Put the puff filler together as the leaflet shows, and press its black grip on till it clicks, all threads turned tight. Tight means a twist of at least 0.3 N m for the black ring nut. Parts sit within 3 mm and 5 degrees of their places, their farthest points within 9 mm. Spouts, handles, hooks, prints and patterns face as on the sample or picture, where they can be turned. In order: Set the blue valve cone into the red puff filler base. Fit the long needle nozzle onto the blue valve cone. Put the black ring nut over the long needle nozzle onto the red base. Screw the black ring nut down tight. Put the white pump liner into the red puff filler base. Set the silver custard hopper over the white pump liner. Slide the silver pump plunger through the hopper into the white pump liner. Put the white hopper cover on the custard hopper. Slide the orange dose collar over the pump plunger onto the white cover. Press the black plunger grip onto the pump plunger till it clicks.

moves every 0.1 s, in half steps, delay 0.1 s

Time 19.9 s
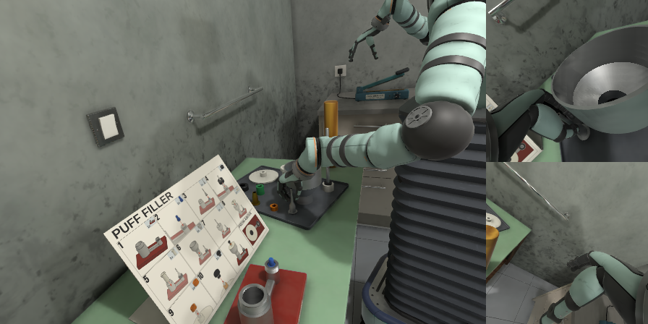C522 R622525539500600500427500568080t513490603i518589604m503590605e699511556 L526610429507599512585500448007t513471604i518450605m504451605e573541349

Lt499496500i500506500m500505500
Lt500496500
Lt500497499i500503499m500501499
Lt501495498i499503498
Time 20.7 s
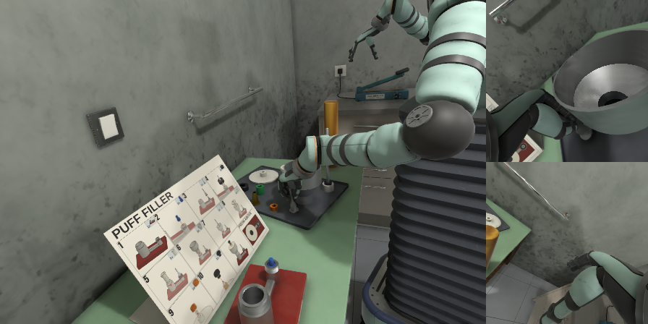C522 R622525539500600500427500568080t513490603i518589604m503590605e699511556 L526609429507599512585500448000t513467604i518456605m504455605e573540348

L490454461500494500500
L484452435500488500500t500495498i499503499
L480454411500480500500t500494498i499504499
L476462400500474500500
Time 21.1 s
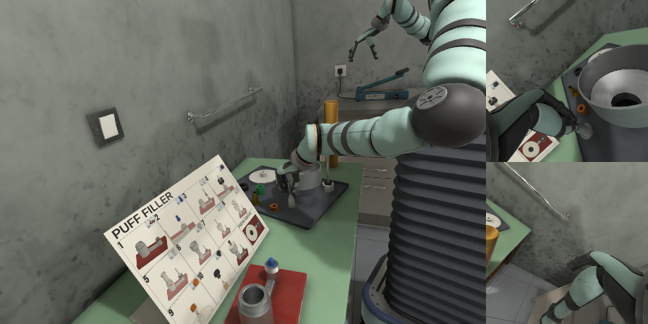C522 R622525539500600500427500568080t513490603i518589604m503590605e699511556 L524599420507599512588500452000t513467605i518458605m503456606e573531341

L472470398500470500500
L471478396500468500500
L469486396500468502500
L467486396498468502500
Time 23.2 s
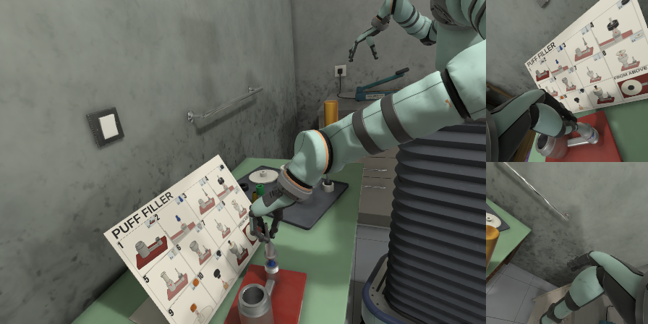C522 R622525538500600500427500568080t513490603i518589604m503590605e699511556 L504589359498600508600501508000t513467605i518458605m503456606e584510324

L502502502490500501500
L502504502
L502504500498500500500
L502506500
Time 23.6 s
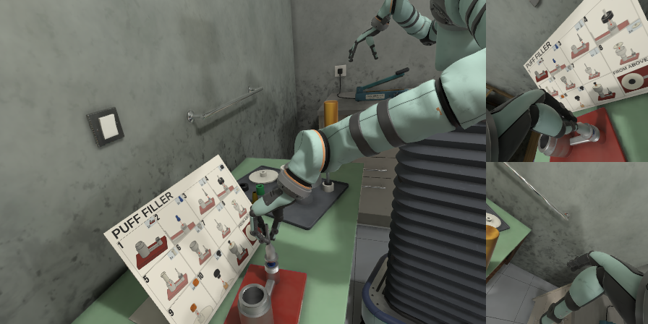C522 R622525538500600500427500568080t513490603i518589604m503590605e699511556 L504590360497600501600503508000t513467605i518458605m503456606e584513325

L502506500
L502506500
L502504500
L502504500
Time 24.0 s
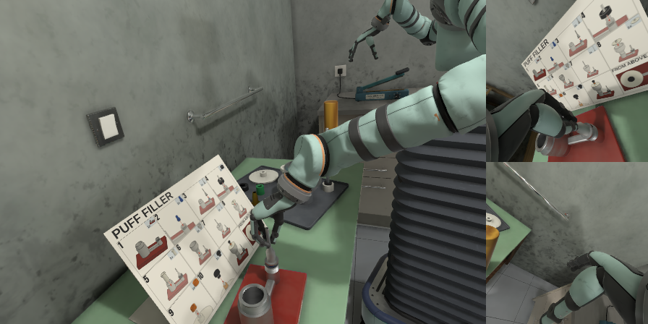C522 R622525538500600500427500568080t513490603i518589604m503590605e699511556 L504593360498600500600502508000t513467605i518458605m503456606e584514326

L502506500
L502504500
hold
hold
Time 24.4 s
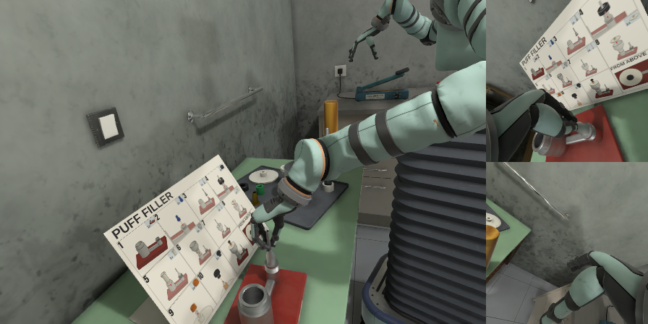C522 R622525538500600500427500568080t513490603i518589604m503590605e699511556 L504594360498600500600502508000t513467605i518458605m503456606e584516327

Lt500497499i500501499m500502499
Lt499500500i500501500m500501500
L502496498t500501500i500499500m500499500
Lt500502500i500498501m500498500
Lt500502500i500497501m500497500
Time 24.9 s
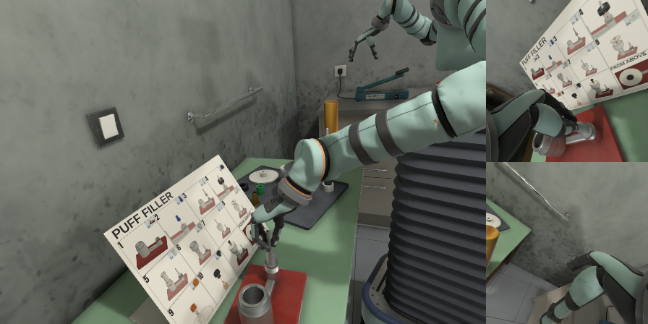C522 R622525538500600500427500568080t513490603i518589604m503590605e699511556 L504594360498600500600502508000t513468605i518458605m503455606e584516326

L502494500t500503500i500496500m500497500
L502476500t500508500i500487499m500490499
L500456502t500510500i500482499m501488499
L499450508t500507500i500485499m500492499
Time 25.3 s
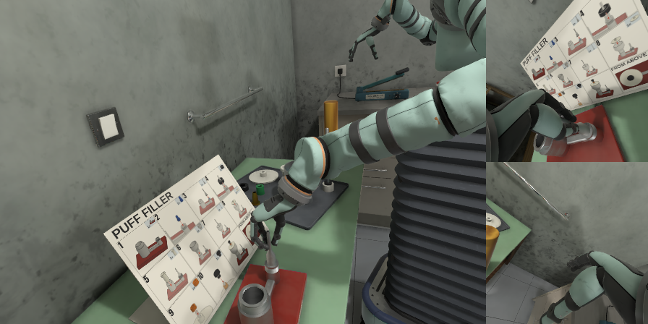C522 R622525538500600500427500568080t513490603i518589604m503590605e699511556 L504593360498600500600502508006t513471605i518454607m503451606e584514326

L501456518i500495499
L499464548502500500500
L499472578504500500500i500503500
L502482598506500500500e466526524
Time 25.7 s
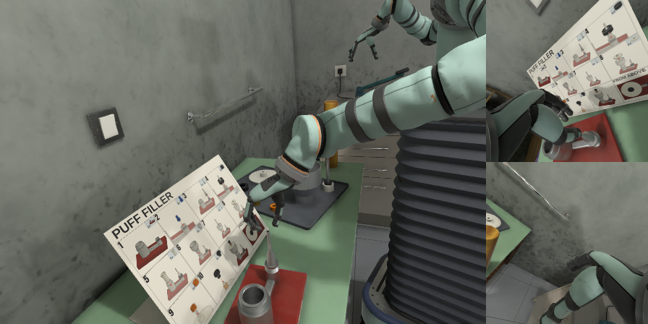C522 R622525538500600500427500568080t513490603i518589604m503590605e699511556 L504584365498600501600502508023t513478605i518442605m503443605e582510325

L505488605510500501500t500503500i500498500m500498500
L509492607512500501500t500508500i500492500m500492500
L511496607514500499500t500514500i500486500m500487500
L509500607516500499500t500516500i500484500m500484500
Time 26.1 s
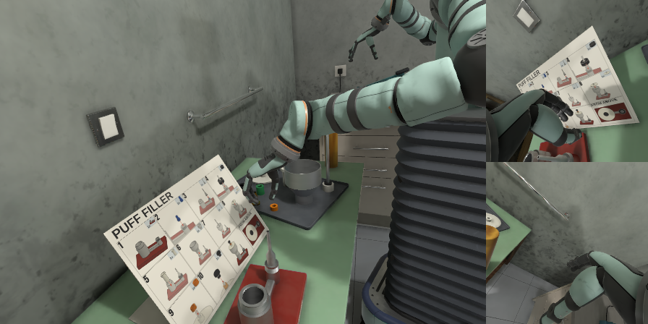C522 R622525538500600500427500568080t513490603i518589604m503590605e699511556 L504581387497600507600502508027t513481605i518441605m503441605e575518331

L507502605518500501500i500488500
L503506604518500501500
L499510604518502501500
L496514602520502501500
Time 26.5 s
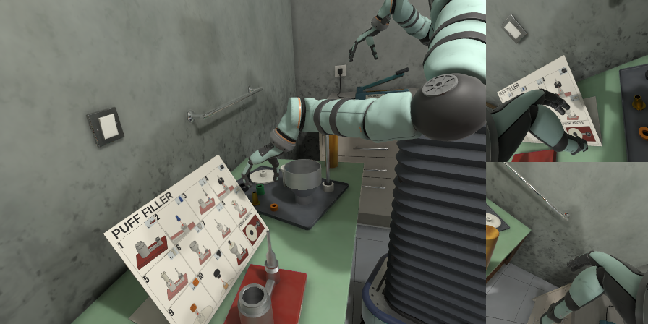C522 R622525538500600500427500568080t513490603i518589604m503590605e699511556 L505583411497598519600501509057t513496605i518425605m503425605e570531343

L494518600520500501500
L488522599518500501500e481542573
L482526599518500501500
L478530597516500501500
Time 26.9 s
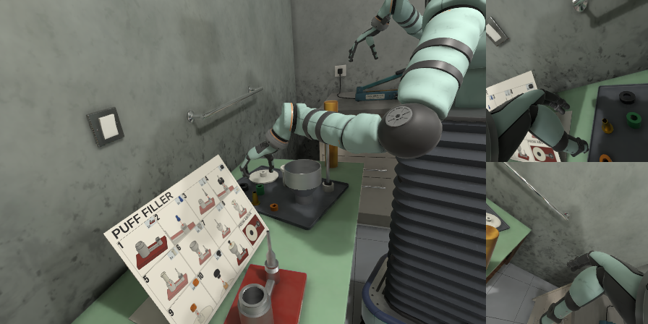C522 R622525539500600500427500568080t513490603i518589604m503590605e699511556 L503587434497595532600501508059t513497605i518424605m503425605e566543358

L474534593516500501500
L470536590514500501500
L465540586512500501500
L463546582510500503500
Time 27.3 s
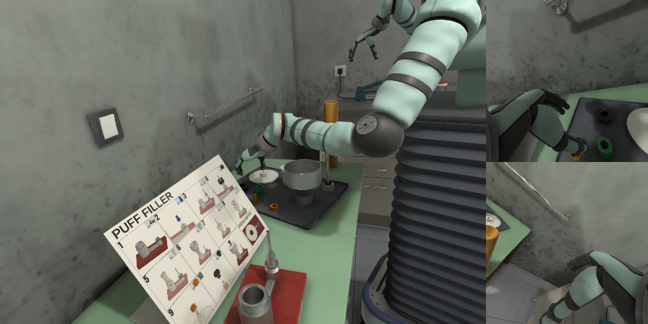C522 R622525539500600500427500568080t513490603i518589604m503590605e700511556 L497595456497590542600500508059t513497605i518424605m503425605e563549377

L463548574506500502500
L468544556
L476536537
L485526517
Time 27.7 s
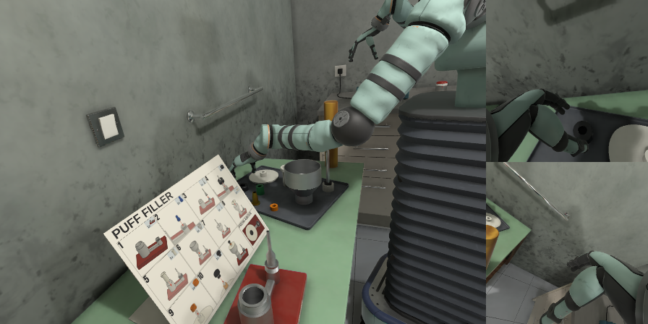C522 R622525539500600500427500568080t513490603i518589604m503590605e700511556 L489605473496588547600500508059t513497605i518424605m503425605e559549397

L494516506
L498506500
hold
L500498496
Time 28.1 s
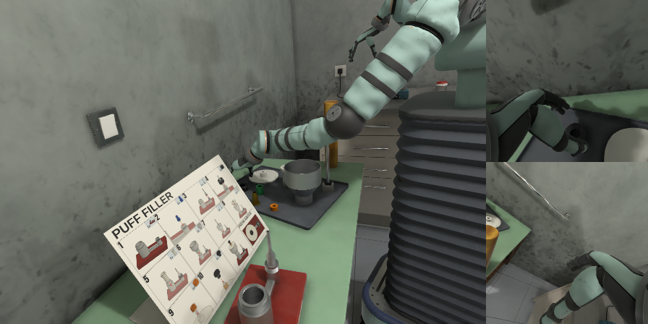C522 R622525539500600500427500568080t513490603i518589604m503590605e700511556 L487610476496588547600500508059t513497605i518424605m503425605e558548404

hold
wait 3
L502510498t500498500i500502500m500503500
L502524498t500499500i500501500m500501500
L500532500t500494500i500504500m500502500
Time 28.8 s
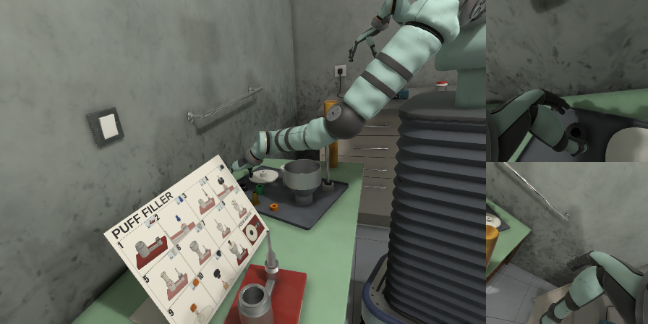C522 R622525539500600500427500568080t513490603i518589604m503590605e700511556 L486611476496588547600500508059t513496605i518425605m503425605e558548405

L500532500t500497500i500504500m500504500
L502524498t500492500i500509500m500510500
L502516498t500498500i500504500m500506500
Lt500495500i500503500m500501500
